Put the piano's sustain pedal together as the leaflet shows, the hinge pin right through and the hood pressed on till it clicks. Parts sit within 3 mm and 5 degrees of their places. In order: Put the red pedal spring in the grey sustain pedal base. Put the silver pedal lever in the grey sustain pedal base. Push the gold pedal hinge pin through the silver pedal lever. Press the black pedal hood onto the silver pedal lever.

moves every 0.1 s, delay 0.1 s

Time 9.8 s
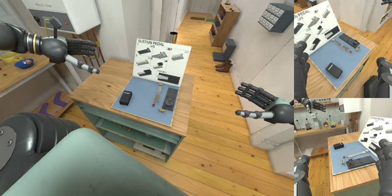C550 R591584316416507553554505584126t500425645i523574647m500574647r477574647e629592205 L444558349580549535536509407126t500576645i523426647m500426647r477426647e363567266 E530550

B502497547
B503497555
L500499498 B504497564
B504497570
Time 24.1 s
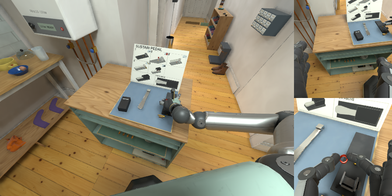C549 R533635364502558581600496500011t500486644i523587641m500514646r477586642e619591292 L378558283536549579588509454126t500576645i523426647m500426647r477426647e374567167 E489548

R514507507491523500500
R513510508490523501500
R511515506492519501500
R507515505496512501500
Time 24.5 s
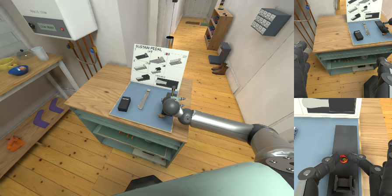C549 R538640366523568570596496473011t500486644i523587641m500514646r477586642e607606292 L378558283536549579588509454126t500576645i523426647m500426647r477426647e374567167 E489548

R504510502498506501500
hold
hold
hold
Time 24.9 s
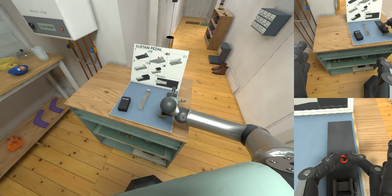C549 R539643367526569567595496468011t500486644i523587641m500514646r477586642e605608292 L378558283536549579588509454126t500576645i523426647m500426647r477426647e374567167 E489548

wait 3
R501500500
hold
hold
R499503500
R498507500
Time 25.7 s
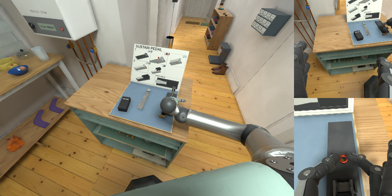C549 R538644367526569567595496468011t500486644i523587641m500514646r477586642e605608293 L378558283536549579588509454126t500576645i523426647m500426647r477426647e374567167 E489548

R498509500
R500509500
R501509500
R501509499
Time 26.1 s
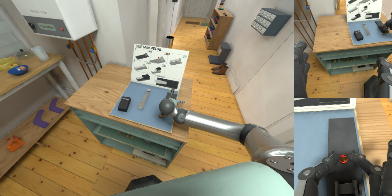C549 R538648368526569567595496468011t500486644i523587641m500514646r477586642e604608293 L378558283536549579588509454126t500576645i523426647m500426647r477426647e374567167 E489548

hold
R501501499
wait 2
Rt500507498m500490497
Rt500502499m500497499
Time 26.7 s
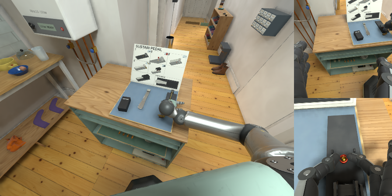C549 R538650368526569567595496468011t500486644i523587641m500514646r477586642e604608293 L378558283536549579588509454126t500576645i523426647m500426647r477426647e374567167 E489548

Rt500499500m500500499
Rm500500499
Rt500499500m500500499
Rt500499500m500501500
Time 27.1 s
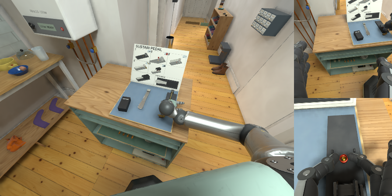C549 R538649368526569567595496468014t500484645i523587641m500516646r477586642e604608293 L378558283536549579588509454126t500576645i523426647m500426647r477426647e374567167 E489548

Rt500498500m500502500
Rt500497499m500502500
Rt500498499
Rt500497500i500507495r500508494
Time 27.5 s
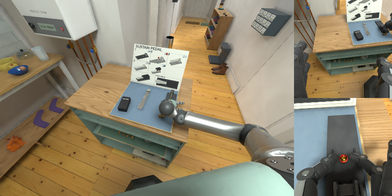C549 R538650368526569567595496468018t500482644i523587641m500518646r477586642e604608293 L378558283536549579588509454126t500576645i523426647m500426647r477426647e374567167 E489548

R501498499i500508494m500500501r500512491
R501492499i500508494m500500501r500513490
R500486500i500509493r500511492
R496480502i500508493
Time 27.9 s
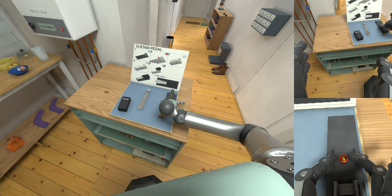C549 R538647368526569567595496468021t500480645i523595636m500518646r477597634e604608293 L378558283536549579588509454126t500576645i523426647m500426647r477426647e374567167 E489548

R492477504m500501500r500504497
R490479506i500504497
R490483506r500501499
R494490503
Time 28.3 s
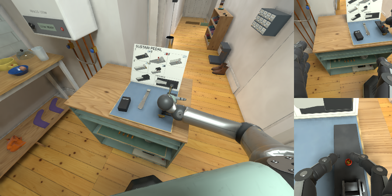C549 R533638370526569567595496468022t500480645i523602629m500519647r477602629e599609296 L378558283536549579588509454126t500576645i523426647m500426647r477426647e374567167 E489548

hold
hold
hold
Rr500502498
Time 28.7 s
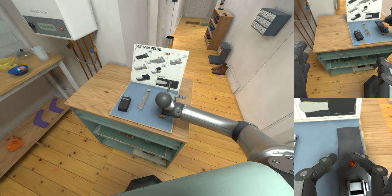C549 R533637370526569567595496468022t500480645i523603629m500519647r477601631e599609297 L379558283536549579588509454126t500576645i523426647m500426647r477426647e374567167 E489548

hold
Rt500491503m500508502
Rt500474506m500525505
Rt500459504m500543503
Rt500454499m500546498
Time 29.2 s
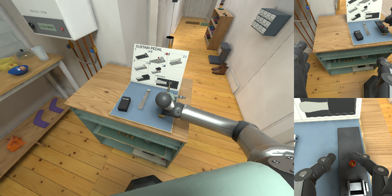C549 R533637370526569567595496468061t500461650i523603629m500540652r477601631e599609297 L378558283536549579588509454126t500576645i523426647m500426647r477426647e374567167 E489548

Rt500465496m500534495
hold
Rt500488496
hold
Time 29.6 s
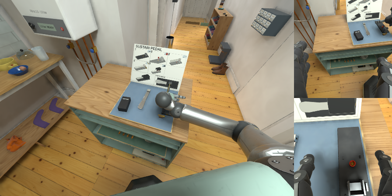C549 R533637370526569567595496468126t500428647i523603629m500573647r477601631e599609297 L378558283536549579588509454126t500576645i523426647m500426647r477426647e374567167 E489548

R501498499t500498498m500499499r500502498
R499491499503498499500t500503499m500495500
R495483498506496498500t500507499m500492500
R489481496511489498500t500509500m500490500
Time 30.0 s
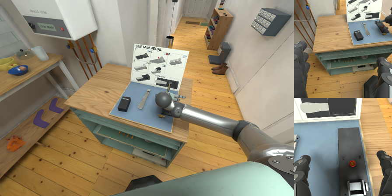C549 R531633370525566571595496471122t500429645i523603629m500569647r477600631e600605299 L378558283536549579588509454126t500576645i523426647m500426647r477426647e374567167 E489548

R484485495514482497500t500511500m500489500
R488491496511482498500t500509500m500489500
R492497497507485500500t500507500m500489500
R493500497505486501500t500506500m500489500
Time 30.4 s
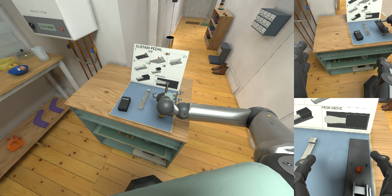C549 R526629369509553584600496492101t500439646i523603629m500557647r477600631e609587305 L378558283536549579588509454126t500576645i523426647m500426647r477426647e374567167 E489548

R493499498504487500500t500506500m500489500
R494500498504486500500t500507499m500489496
R492501499504479501500t500507499m500489492e511467501
R490501500504471501500t500508500m500489488e525489480
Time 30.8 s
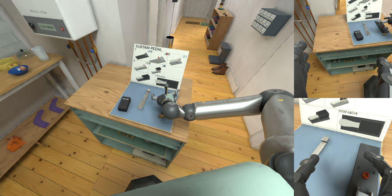C549 R521628370485546587598496519077t500447645i523603629m500542644r477600631e612570309 L379558283536549579588509454126t500576645i523426647m500426647r477426647e374567167 E489548

R489503500502467500500t500508498m500489487e531492471
R489503503500465500500t500509496m500490491e525487476
R489504506497465498500t500510492m500496495e516482486
R490505507494465495500t500509489m500497498e505483497
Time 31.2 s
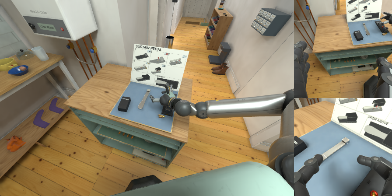C548 R513629371444545570577496564055t500457642i523603629m500530631r477600631e621565301 L378558283536549579588509454126t500576645i523426647m500426647r477426647e373567168 E489548

R491505509493466493500t500510487m500497500e495484508
R492505510493467491500t500510490m500497500e485484519
R492504511494467488500t500508495m500499500e475483528
R491504511495468487500t500498504i500499501m500496499r500501499e465482535
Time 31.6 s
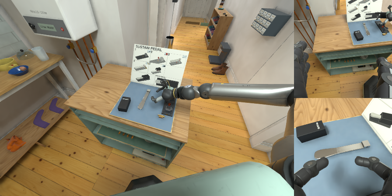C549 R510632374426557536541496591042t500468630i523603629m500527631r477600631e616558308 L378558283536549579588509454126t500576645i523426647m500426647r477426647e373567167 E489548

R490503512496469485500t500495504i500500499m500499500r500502498e454478539
R491503512497470484500t500498499i500500499e445476539
R491503511500470483500t500503497i500501499e436474536
R491504511502470482500
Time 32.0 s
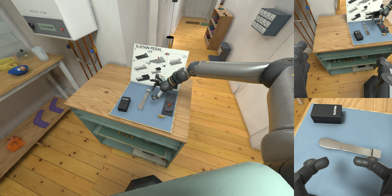C549 R505635379435576495488496599041t500467630i523602629m500526631r477600632e593547323 L378558283536549579588509454126t500576645i523426647m500426647r477426647e374567167 E489548

R491504512504471482500t500504499
R491505512506472482500t500503499e421489518
R492505511509472483500t500503500r500504496e423498509
R492506511511471484500e428503504
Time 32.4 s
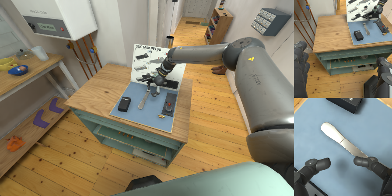C549 R503637384460589480451497587038t500470629i523603629m500526631r477600632e561542331 L379558283536549579588509454126t500576645i523426647m500426647r477426647e374567167 E489548

R492508510513472485500e436507498
R492510509514472486500r500503498e447511496
R494513508514474488500e462511495
R496514507514476490500r500503497e479510498
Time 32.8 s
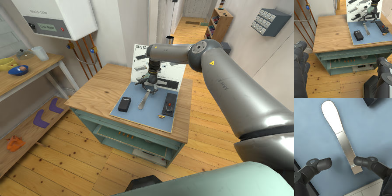C549 R499642390490599489416497554037t500472629i523603629m500526631r477601631e539545330 L379559283536549579588509454126t500576645i523426647m500426647r477426647e374567167 E489548

R498514506512482493500e490510499
R499514503508488496500r500501499e496511501
R500508501505493498500
R501503499
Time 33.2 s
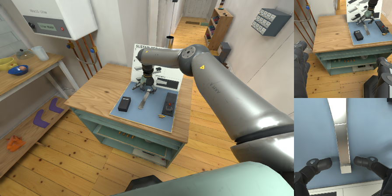C549 R498647392497600500407498536036t500472629i523603629m500526631r477603629e537548330 L379558283536549579588509454126t500576645i523426647m500426647r477426647e374567167 E489548

hold
hold
hold
hold
R502500498
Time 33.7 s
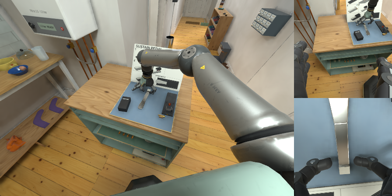C549 R498648392498600501406498535036t500472629i523603629m500526631r477603629e538547330 L379558283536549579588509454126t500576645i523426647m500426647r477426647e374567167 E489548

hold
hold
hold
R500503497
R499509496
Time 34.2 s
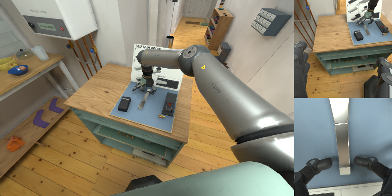C549 R498648391498600501406498535036t500472629i523603629m500526631r477603629e538548330 L379558283536549579588509454126t500576645i523426647m500426647r477426647e374567167 E489548

R499513496e495517500
R499514497e495518500
R501513497
R501510498
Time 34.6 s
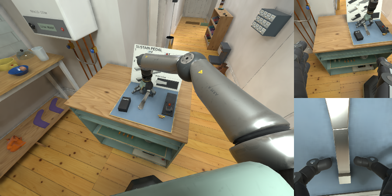C549 R497655390498600501406498535036t500472629i523603629m500526631r477603629e537554330 L379558283536549579588509454126t500576645i523426647m500426647r477426647e374567167 E489548

R500505499
R501504498
R502502499
hold
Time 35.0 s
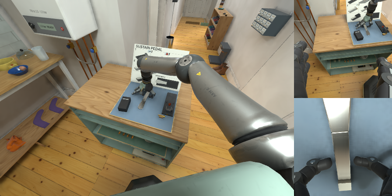C549 R497657390498600501406498535036t500472629i523603629m500526631r477603629e537555330 L379558283536549579588509454126t500576645i523426647m500426647r477426647e374567167 E489548

hold
Rt500502500m500498500
Rt500505500m500495500
hold
Rm500495500
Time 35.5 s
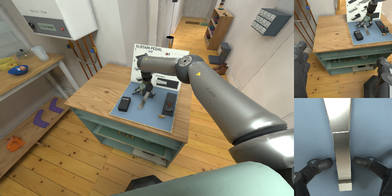C549 R497657390498600501406498535030t500475629i523603629m500522631r477603629e536555330 L379558283536549579588509454126t500576645i523426647m500426647r477426647e374567167 E489548

Rt500503500m500495500
Rt500503500m500495500
Rt500503500m500500499
Rt500504500m500501500
Rt500502498i500499501m500494497r500499501
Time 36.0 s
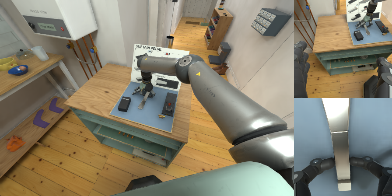C549 R497657390498600501406498535024t500478629i523603629m500520631r477603629e536555330 L379558283536549579588509454126t500576645i523426647m500426647r477426647e374567167 E489548

Rt500509495i500495505m500483492r500495504
R500501499t500514491i500494505m500474484r500494505
Rt500516491i500494505m500474483r500494505
R501501499t500517490i500494505m500474483r500494505
Ri500494505r500494505
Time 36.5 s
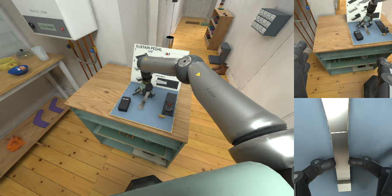C549 R497657390498600501406498535020t500479628i523598633m500517630r477597633e536556330 L379558283536549579588509454126t500576645i523426647m500426647r477426647e374567167 E489548

Rt500517491i500494505r500493505
Ri500493505
Ri500493505r500493505
R503502498
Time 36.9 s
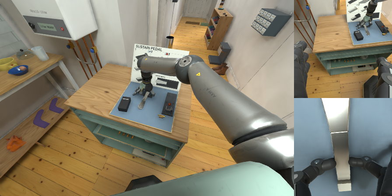C549 R496657391497600502406497535020t500479628i523595636m500517630r477594636e537556330 L379558283536549579588509454126t500576645i523426647m500426647r477426647e374567167 E489548

hold
Ri500493505m500473482r500493504
hold
R502499499500500500500
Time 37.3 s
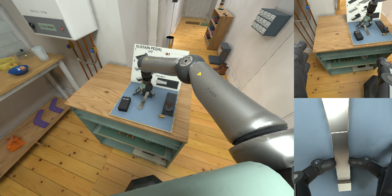C549 R496657391496600502406496535020t500479628i523594636m500517630r477592637e537555331 L379558283536549579588509454126t500576645i523426647m500426647r477426647e374567167 E489548

R503494498499499499500
R506489496499497497500t500517490i500495503r500493504
R506484495499493498500r500493504
R507479494499487499500r500493504
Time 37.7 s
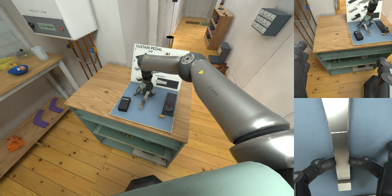C549 R498652390498600500404497527020t500479629i523588640m500517630r477585642e539552330 L379558283536549579588509454126t500576645i523426647m500426647r477426647e374567167 E489548

R511477493500480500500i500496502r500493504e513483502
R514477492500474500500e518482502 Le499499501
R515482491499471500500i500495503r500496502
R515486491499470499500i500495502e516489500
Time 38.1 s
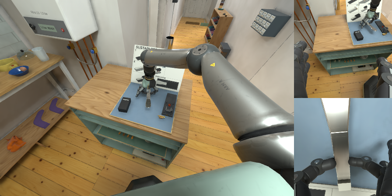C549 R503644387498600499401498487020t500479629i523584643m500517630r477579645e547544331 L379558283536549579588509454126t500576645i523426647m500426647r477426647e374568167 E489548

R513486493500470500500e513487499
R515490491499470500500e514489499
R515490491499470500500i500497501e512494500
R514491491499470500500e512492499
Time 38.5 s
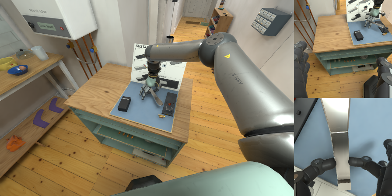C549 R509640383498600497417497444020t500479629i523580644m500517630r477578645e554539331 L379558283536549579588509454126t500576645i523426647m500426647r477426647e374567167 E489548

R515494491500471500500e511492499
R515494491500470500500e512494499
R515494491500470499500e511493498
R515495491499471500500e513496498
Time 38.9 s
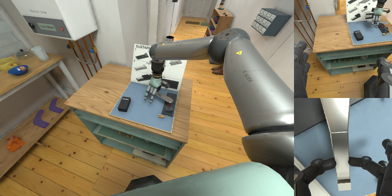C549 R514638380500600497446497416020t500479629i523578645m500517630r477578645e560535330 L379558283536549579588509454126t500576645i523426647m500426647r477426647e374568167 E489548

R514495491499470500500e512496498
R514496491500470500500e511495498
R515497491500470500500e512497498
R515497491499470500500e512498498
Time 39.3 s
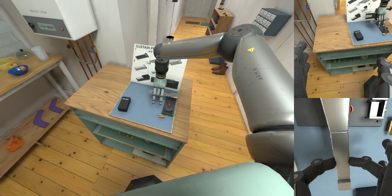C549 R521637376501600496494496400020t500479629i523578645m500517630r477578645e567533329 L379558283536549579588509454126t500576645i523426647m500426647r477426647e374567167 E489548

R514497492499470500500
R514498492500470500500e512497497
R515499491500470500500e514499497
R515500491500470500500
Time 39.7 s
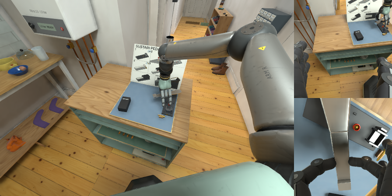C549 R527637373503600496539496408020t500479629i523578645m500517630r477578645e573532328 L379558283536549579588509454126t500576645i523426647m500426647r477426647e374567167 E489548

R515501491500471500500e514501497
R514501491499470500500e514502497
R515502491499470500500e514503497
R514504491500470501500e514504497
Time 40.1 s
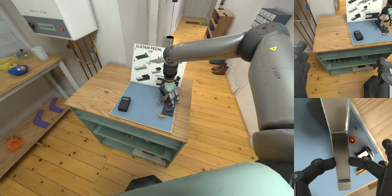C549 R533638369504600497576496435020t500479629i523578645m500517630r477578645e579532326 L379558283536549579588509454126t500576645i523426647m500426647r477426647e374567167 E489548

R514507491499472501500e512503497
R513508492499474500500e511506498
R510510494500480500500e510511499
R507511495500486500500e506510500
